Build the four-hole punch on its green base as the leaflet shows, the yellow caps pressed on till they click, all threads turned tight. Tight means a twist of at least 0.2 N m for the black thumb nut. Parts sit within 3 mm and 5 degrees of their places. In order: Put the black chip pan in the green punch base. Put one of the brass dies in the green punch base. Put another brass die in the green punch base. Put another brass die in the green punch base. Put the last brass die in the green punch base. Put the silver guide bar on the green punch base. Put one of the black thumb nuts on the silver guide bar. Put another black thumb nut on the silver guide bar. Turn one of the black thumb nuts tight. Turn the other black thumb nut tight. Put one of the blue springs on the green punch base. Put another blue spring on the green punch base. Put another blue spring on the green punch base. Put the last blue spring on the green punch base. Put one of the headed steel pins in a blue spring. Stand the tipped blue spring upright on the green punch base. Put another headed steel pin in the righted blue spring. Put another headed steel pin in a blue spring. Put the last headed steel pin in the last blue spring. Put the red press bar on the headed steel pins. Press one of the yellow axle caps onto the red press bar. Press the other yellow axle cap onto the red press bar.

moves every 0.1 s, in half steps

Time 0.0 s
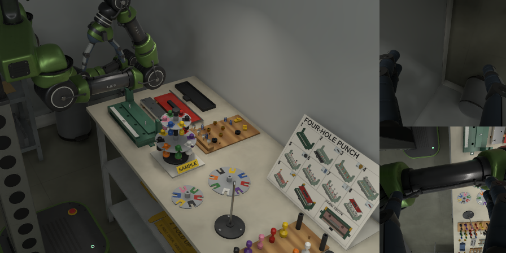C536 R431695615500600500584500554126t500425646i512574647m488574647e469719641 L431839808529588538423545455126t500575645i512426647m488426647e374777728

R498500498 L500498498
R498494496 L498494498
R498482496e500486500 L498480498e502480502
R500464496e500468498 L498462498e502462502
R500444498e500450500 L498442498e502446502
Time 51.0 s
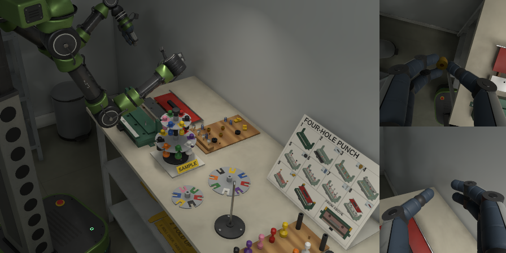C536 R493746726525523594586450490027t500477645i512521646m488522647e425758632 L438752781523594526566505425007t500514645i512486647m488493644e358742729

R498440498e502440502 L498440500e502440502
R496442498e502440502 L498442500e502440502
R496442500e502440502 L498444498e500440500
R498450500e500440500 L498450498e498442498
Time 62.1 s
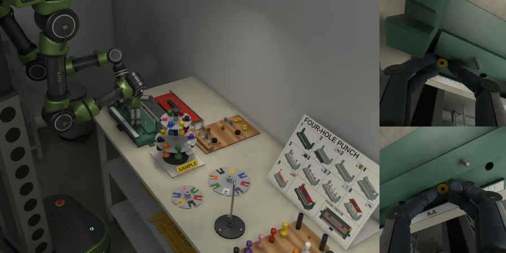C536 R449798670498600491524492403017t500483645i512519647m488514645e385749607 L429797703483598493575508435017t500517644i512480647m488487645e342745696

Rt500498500 Lt500505501
R498496500t500499500 L498498500i500501500
R498490500 L498494500i500501500
R498482500m500501500 L498486500t500504501
R498472500m500503501 L498474500
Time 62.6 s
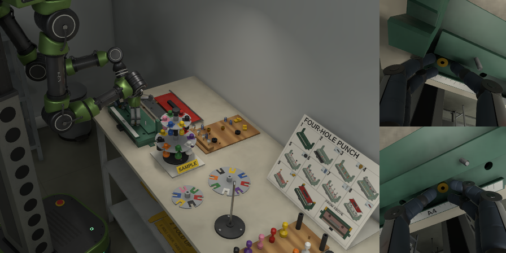C536 R449797670498600491524492403018t500481645i512520647m488514645e385749607 L429797704483598493575509435021t500521645i512480647m488486645e342745696

R498464498t500499501 L498462500t500500501
R512448501502504498500m500503501 L498462498t500498500m500497501
R537428505507512491500 Lm500496501
R573420508509524489500t500499500m500502501
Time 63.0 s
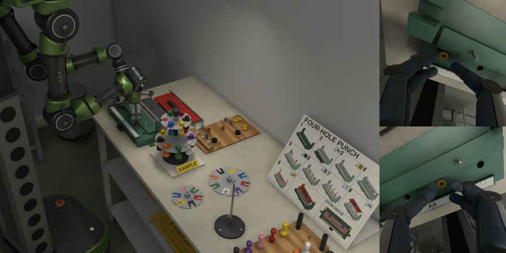C536 R451790671499600492523493403021t500480645i512520647m488518646e386749608 L429792703483598493575509435022t500521646i512480647m488484646e342745696

R607426511509536489500 Lm500497501
R633446511503546494500 L498498500
R650472511500554500500
R657492511498556504500
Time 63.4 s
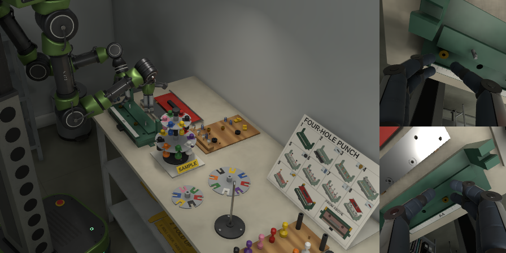C536 R469780673502600495501495400022t500480645i512520647m488519647e397750616 L429791703483598493575509435022t500520645i512480647m488482646e342744696

R659506508497558506500
R659512506497556508500
R659516504497554508500
R659518504499552506500
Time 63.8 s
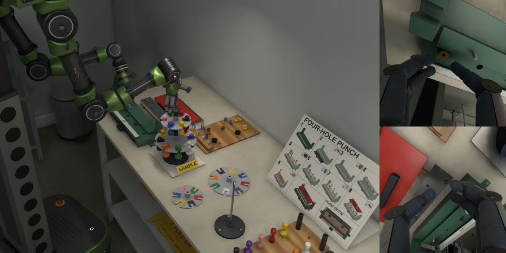C536 R494782674495600494471493405022t500480645i512520647m488519647e416747624 L429791703483598493575509435022t500520645i512480647m488482646e342745696

R659520502498548504500
R659522500500546502500
R658524498502542498500
R656526497503538494500
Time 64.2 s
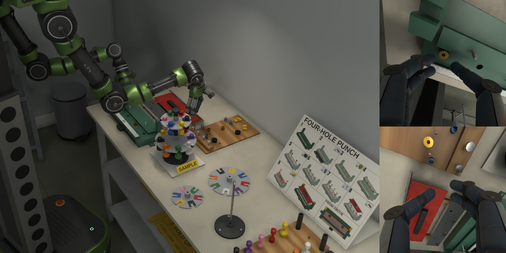C536 R519786674490599495448491415022t500480645i512520647m488519647e435739630 L429791703483598493575509435022t500520645i512480647m488482646e342745696

R654528495505532490500
R642530494505526486500
R620528492505520484500
R586522493503514486500
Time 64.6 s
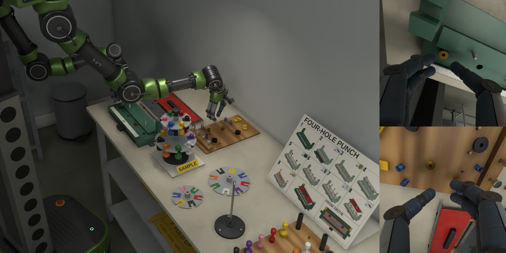C536 R542790674495600499435496424022t500480645i512520647m488519647e451729633 L429791703482598493575509435022t500520645i512480647m488482646e342745696

R548514496
hold
hold
hold
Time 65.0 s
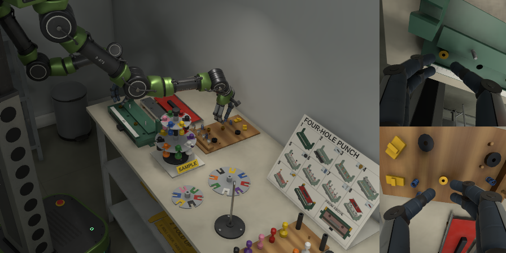C536 R549792673499600500432499426022t500480645i512520647m488519647e455725634 L429791703482598493575509435022t500520645i512480647m488482646e342745696

hold
hold
hold
R496514498500500498500t500498500i500501500m500502500
R496530498
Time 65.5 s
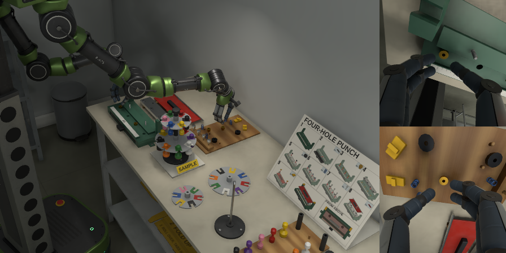C536 R549793673499600500432499426024t500479645i512520647m488520647e455726634 L429791703482598493575509435022t500520645i512480647m488482646e342745696

R494544499502500498500
R496548500502498498500
R496542500
R496534500
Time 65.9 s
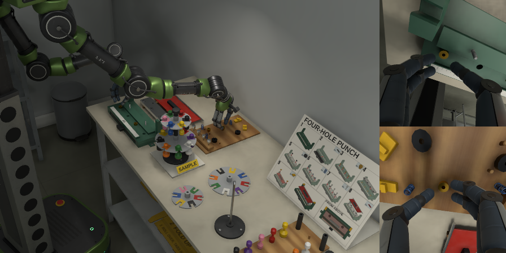C536 R548801673500600500433500426026t500478645i512520647m488521647e456725634 L429791703482598493575509435022t500520645i512480647m488482646e342745696

R496520500
R496512500
hold
hold
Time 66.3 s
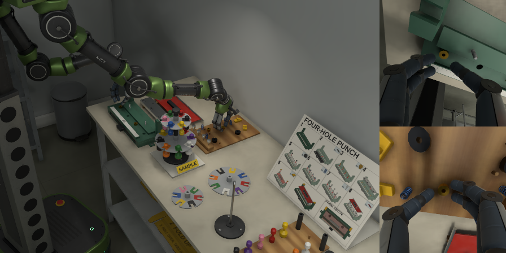C536 R548803673500600500433500426026t500478645i512520647m488521647e457724634 L429791703482598493575509435022t500520645i512480647m488482646e342745696

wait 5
R496496498
hold
hold
R496496500
hold
hold
Rt500508500i500494500m500494500
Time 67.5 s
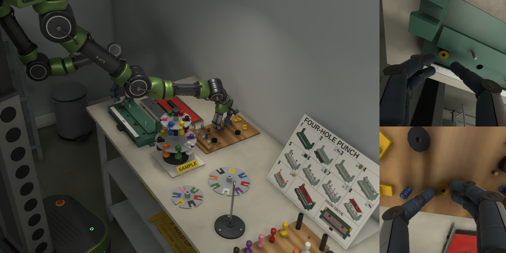C536 R548803673500600500433500426026t500478645i512520647m488521647e456724634 L429791703482598493575509435022t500520645i512480647m488482646e342745696

Rt500510500
Rt500505500i500494500
Rt500505500i500494500m500494500
Rt500502499i500498499m500498499
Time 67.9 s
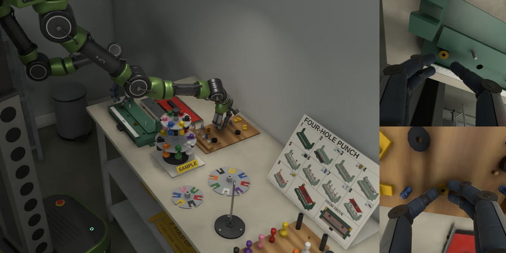C536 R548803673500600500433500426013t500485646i512515647m488515647e456724634 L429791703482598493575509435022t500520645i512480647m488482646e342745696

Rt500505498i500496498m500497498
Rt500506497i500495497m500497498
Rt500506498i500494498m500497499
hold
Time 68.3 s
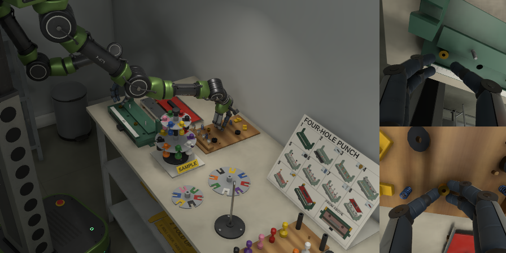C536 R548803673500600500433500426009t500487644i512515647m488511645e456724634 L429791703482598493575509435022t500520645i512480647m488482646e342745696

Rt500504499i500493498
hold
Ri500492497m500499500
hold
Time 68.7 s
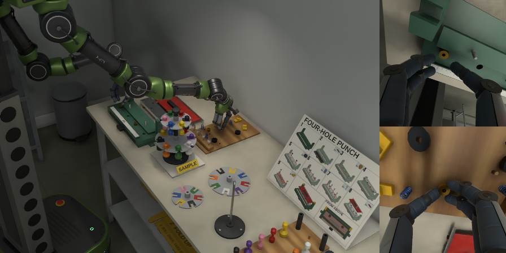C536 R548803673500600500433500426007t500488645i512515647m488510645e456724634 L429791703482598493575509435022t500520645i512480647m488482646e342745696

hold
R498494498
R498488498
R496476498
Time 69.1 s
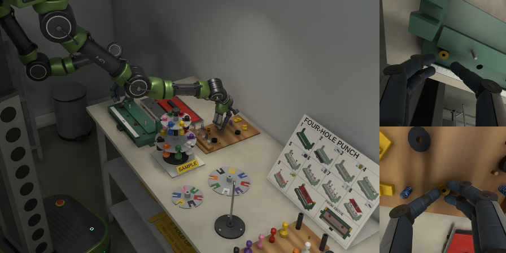C536 R548803673500600500433500426007t500488645i512515647m488509645e456725634 L429791703482598493575509435022t500520645i512480647m488482646e342745696

R496462500
R475450508500500502500 L494494503
R438446521499496508500 L490486505
R394448529497492514500 L483478512500502500500
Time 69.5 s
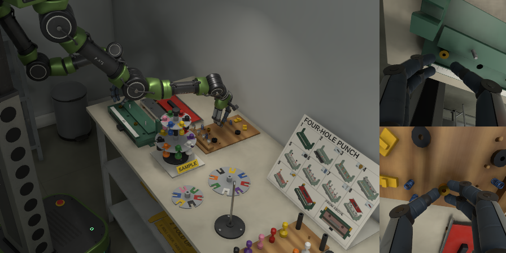C536 R546797674499600500433500425007t500488645i512515647m488509645e453728634 L428791704482598493575509435022t500520645i512480647m488482646e342745696

R362448532493486515500 L475470518
R342450528491480513500 L468470525
R331454523491472509500 L464472529
R325462517492464505500 L463476533
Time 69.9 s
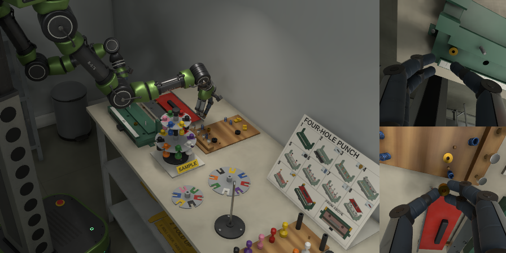C536 R524789679493600496441493420007t500488645i512515647m488509645e437738633 L424787707482598493575509434022t500520645i512480647m488482646e340745696

R323468515494456501500 L461480535
R320476513496450498500 L461486537500498500500
R320482513496446496500 L457494538
R318490512497442494500 L457498538
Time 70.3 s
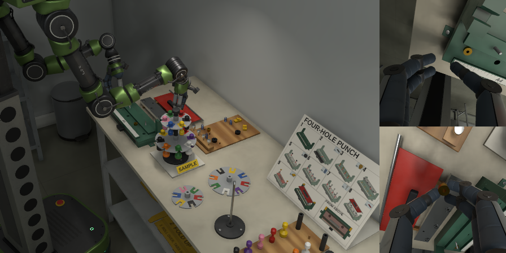C536 R497785681496600492462491408007t500488645i512515647m488509645e419746628 L419784713483598493575508434022t500520645i512480647m488482646e336746697

R318496512499440494500 L457502538500498500500
R318504514503438494500 L457508536
R320510513505438494500 L457514534
R323522515506440497500 L459520532
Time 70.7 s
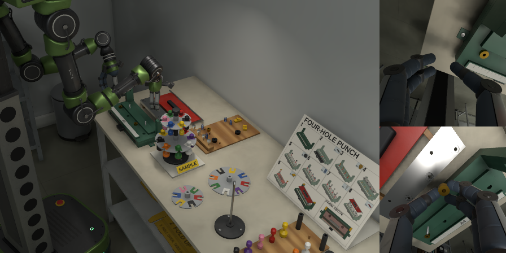C536 R469785683503600492492492401007t500488645i512515647m488509645e400749619 L412785718483598492576508435022t500520645i512480647m488482646e332747697

R327534517506444499500 L462526527
R345546517506452505500 L468530523
R371552517505464508500 L475530516
R411546514505476508500 L483524512500502500500
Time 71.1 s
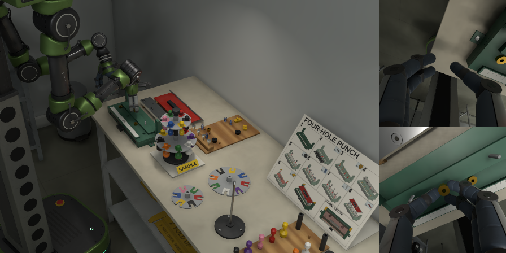C536 R445791686504600496519495402007t500488645i512515647m488509645e389749608 L407789723483598492576508435022t500520645i512480647m488482646e329748697

R448532506
R476514504
hold
R496500500500500502500
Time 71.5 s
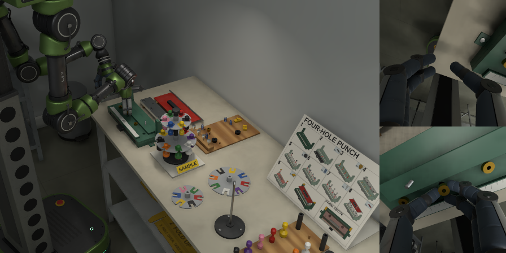C536 R438795687502600497525496403007t500488645i512515647m488509645e388749605 L406791723483598492575508434022t500520645i512480647m488482646e328748697

hold
hold
R498502500
R496504502498500498500
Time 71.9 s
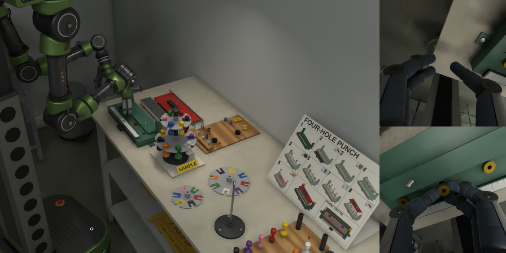C536 R438795687501600497525496403007t500488645i512515647m488509645e388749605 L406791723483598492575508434022t500520645i512480647m488482646e328748697

R496506502
R496506502
R498506500
R498506500
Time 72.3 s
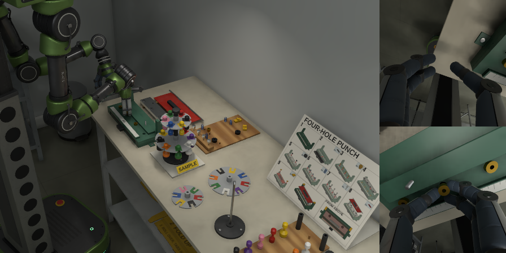C536 R438796688502600496525495403007t500488645i512515647m488509645e388749605 L406791723483598492575508434022t500520645i512480647m488482646e328748697

R498506498
R498506498
R498506498
hold
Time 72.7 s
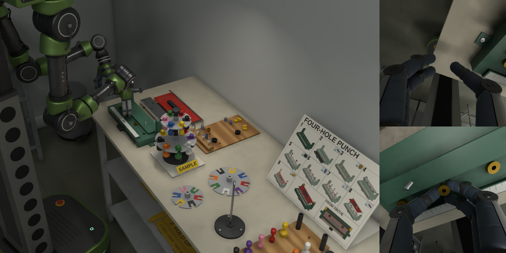C536 R438797687502600496525495403007t500488645i512515647m488509645e388749605 L406791723483598492575508434022t500520645i512480647m488482646e328748697

R498504500
R498504500
hold
hold
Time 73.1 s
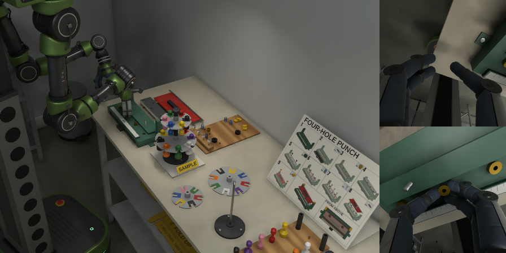C536 R438798688502600496525495403007t500488645i512515647m488509645e388749605 L406791723483598492575508434022t500520645i512480647m488482646e328748697

hold
R500500498t500501500i500496499
R500500496t500499500i500499500
Rt500498500i500501500m500502500
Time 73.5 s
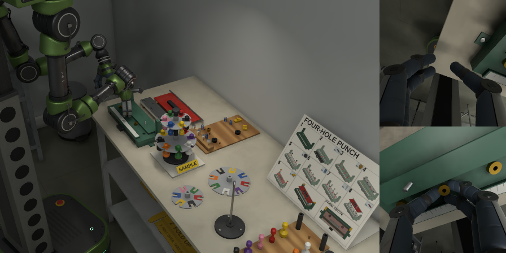C536 R438798687502600496525495403008t500487645i512516647m488509645e388749605 L406791723483598492575508434022t500520645i512480647m488482646e328748697

R500496496t500497500i500503500m500503500
R498488498t500496500i500504499m500505500
R498478498t500496500
R498468500t500496501i500501500m500505501
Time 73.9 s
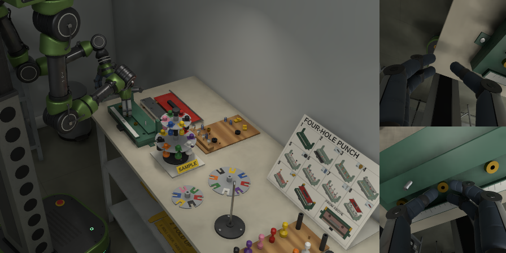C536 R438796687502600496525495403016t500483645i512519646m488514645e388749605 L406791723483598492575508434022t500520645i512480647m488482646e328748697

R506460497500502500500m500504501
R539460489502514498500t500498500m500504501
R580462475504530496500t500498500m500503501
R621470463504544496500
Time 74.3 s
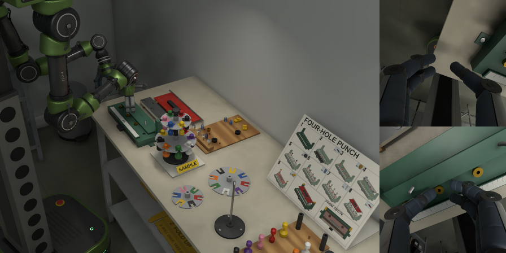C536 R445790685503600497516496401021t500481645i512519647m488518646e388749607 L406791723483598492575508434022t500520645i512480647m488482646e328748697

R645476457504554496500
R657484456502560498500m500501500
R663490458500564500500
R665492462498564504500
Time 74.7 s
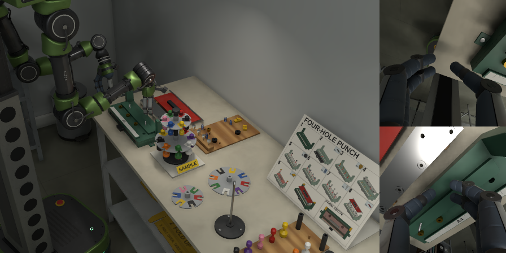C536 R466788680502600497489497401022t500480645i512519647m488518646e394750614 L406791723483598492575508434022t500520645i512480647m488482646e328748697

R668494468499562506500
R669496477499562506500
R669498483500560504500
R670500489502556502500
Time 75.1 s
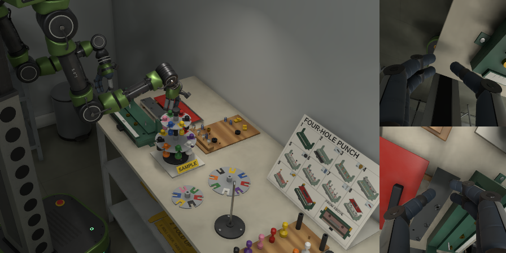C536 R495788676496600497454496411022t500480645i512519647m488519646e411748623 L406791723483598492575508434022t500520645i512480647m488482646e328748697

R670502491502552500500
R668508488504548498500
R661514480503542494500
R638520470501534492500
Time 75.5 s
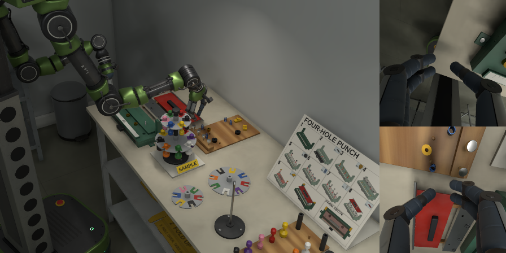C536 R521790674496600500433497426022t500480645i512519647m488519646e429742628 L406791723483598492575508434022t500520645i512480647m488482646e328748697

R607520465501526490500
R566514472
R533508483
hold
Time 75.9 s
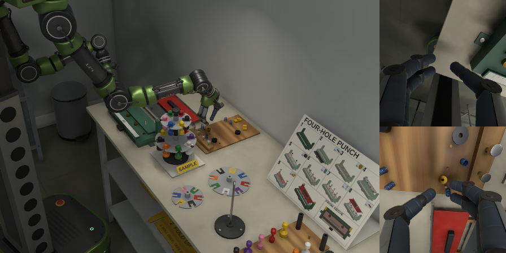C536 R532792669499600500427500432022t500480645i512519647m488519646e437739629 L406791723483598493575508434022t500520645i512480647m488482646e328748697

hold
hold
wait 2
R498514500t500498500i500502499m500502500
R496530500500502500500
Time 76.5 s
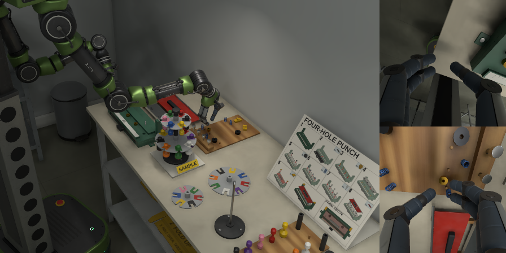C536 R532793669500600500427500432022t500480645i512519647m488519646e437738629 L406791723483598492575508434022t500520645i512480647m488482646e328748697

R496544500i500502500
R494548503
R496544502
R496534500
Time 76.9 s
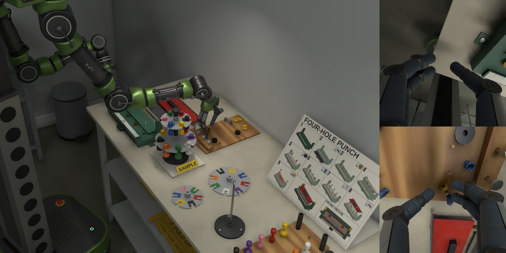C536 R532800670500600500426500433026t500478645i512521647m488521646e438738629 L406791723483598493575508434022t500520645i512480647m488482646e328748697

R498522500
hold
R498504500
hold
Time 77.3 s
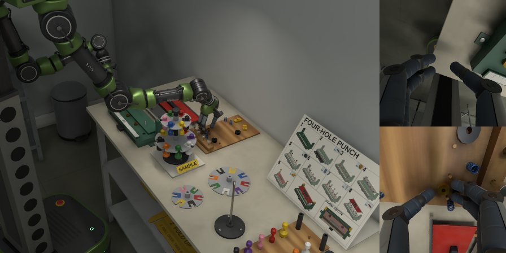C536 R532803670500600500426500433026t500478645i512521647m488521646e438738629 L406791723483598493575508434022t500520645i512480647m488482646e328748697

hold
hold
Rt500504500i500496500m500496500
Rt500508500i500492500m500493500
Rt500503499i500497499m500498499
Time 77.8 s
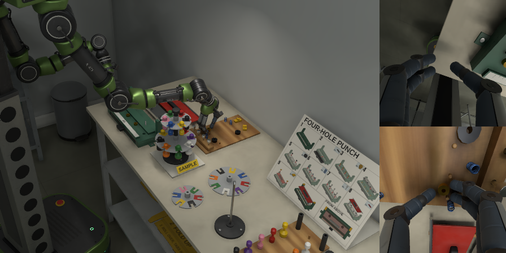C536 R532803670500600500426500433020t500481645i512518647m488518646e438738629 L406791723483598492575508434022t500520645i512480647m488482646e328748697

Rt500502500i500497500m500498500
Rt500504500i500495500m500496500
Rt500503501i500496501m500497501
Rt500504500i500495500m500496500
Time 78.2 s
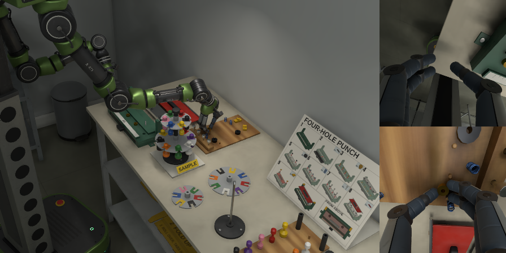C536 R532803670500600500426500433013t500485645i512515647m488515647e438738629 L406791723483598492575508434022t500520645i512480647m488482646e328748697

Rt500501499i500498499m500499499
Rt500504497i500496497m500497498
Rt500505497i500495497m500496498
Rt500506498i500494498
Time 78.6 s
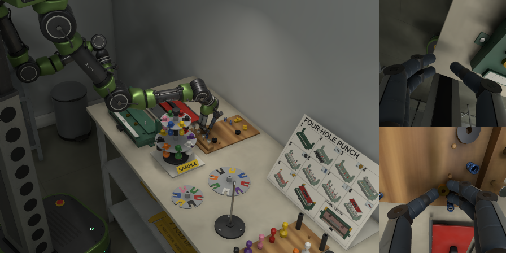C536 R532803670500600500426500433011t500486644i512514646m488514646e438738629 L406791723483598492575508434022t500520645i512480647m488482646e328748697

Rt500504499m500496499
Ri500493498
hold
hold
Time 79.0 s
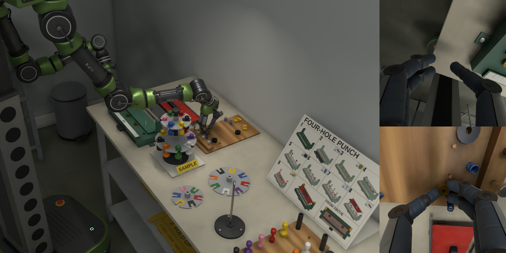C536 R532803670500600500426500432010t500487644i512515647m488513646e438738629 L406791723483598493575508434022t500520645i512480647m488482646e328748697

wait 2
R498492500
R498484500
R498470500
R492454501500498500500i500492497m500499500
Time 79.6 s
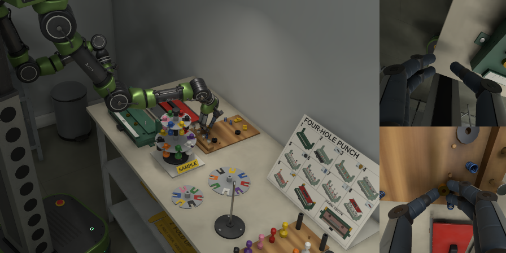C536 R532802670500600500426500433009t500487644i512515647m488511645e438738629 L406791723483598492575508434022t500520645i512480647m488482646e328748697

R468432501500490500500t500502500i500493498
R436414501500480502500t500501500i500495498m500502500
R402404502500470504500t500501500
R376404501499464506500
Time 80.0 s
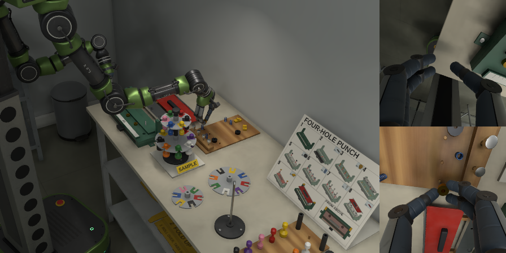C536 R525790670499600500432500427010t500486645i512514647m488512645e432741628 L406791723482598492575508434022t500520645i512480647m488482646e328748697

R357412498499458508500t500503499m500500501
R347424495497452508500m500499500
R341438490497448508500t500504498i500495498m500498500
R336450486495442508500t500505498i500494498
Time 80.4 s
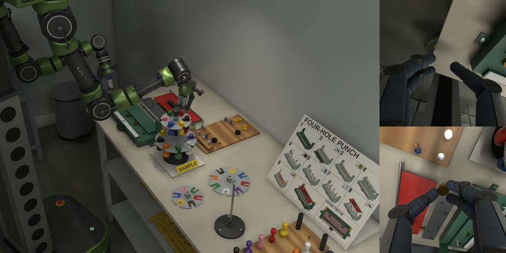C536 R503778670497600499451497413010t500486645i512514647m488512645e420746624 L406791723483598492575508434022t500520645i512480647m488482646e328748697

R334466480495438508500
R331480474495432508500
R334504466497426506500m500499500
R342528457498422504500i500493498
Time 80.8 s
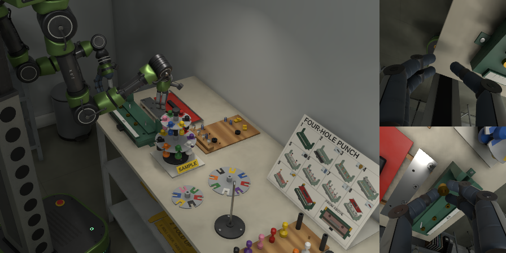C536 R478774666495600494483493402009t500486645i512514647m488510645e405749619 L406791723483598492575508434022t500520645i512480647m488482646e328748697

R369568447502426500500
R401598442506436497500
R441608445507456493500t500503499
R472598452507474493500t500501500i500495498m500502500
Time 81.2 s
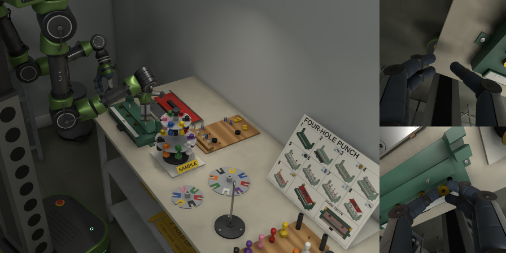C536 R462784659497600494516495401008t500486645i512514647m488510645e388749611 L406791723483598492575508434022t500520645i512480647m488482646e328748697

R489566467503488494500
R496536482
R497514492500498498500i500496499
hold
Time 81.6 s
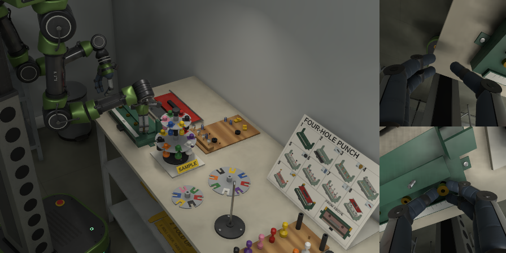C536 R460794654501600496524496403010t500485645i512514647m488512645e383749610 L406791723483598492575508434022t500520645i512480647m488482646e328748697

hold
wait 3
R500498500
R502500500
hold
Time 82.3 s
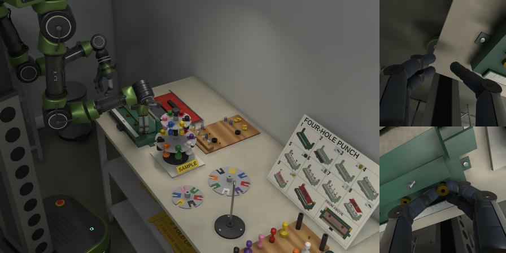C536 R460795654501600496524496403010t500485645i512514647m488512645e383749610 L406791723483598492575508434022t500520645i512480647m488482646e328748697

hold
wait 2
R496500498500500502500
R494502497500500504500
R494504497
